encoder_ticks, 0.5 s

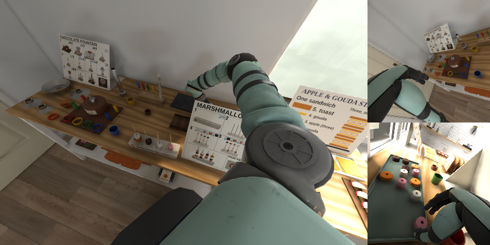R joints 85 65 -125 69 -105 98 -19, 406 -537 60, 5 -32 -95, -99 -16 0, 40, tips 13 13 104, 18 65 106, 3 66 105. L joints 136 74 -81 112 135 -107 103, 414 145 519, 0 0 -100, -100 0 0, 81, tips 13 10 103, 18 -89 104, 3 -90 105. Torso joints 265. Base. Head -39 47. Camera 108 -51 606, 46 -43 -78, -62 -78 6
3011,2792,628,2834,858,3161,1831,40,13,13,104,18,65,106,3,66,105,3591,2886,1123,3327,3588,828,3218,81,13,10,103,18,-89,104,3,-90,105,265,0,0,2048,1607,2577

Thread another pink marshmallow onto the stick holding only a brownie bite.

2957,2767,645,2808,867,3121,1857,21,13,23,105,18,55,106,3,56,106,3590,2887,1123,3327,3588,828,3218,81,13,10,103,18,-89,104,3,-90,105,265,0,0,2048,1607,2577
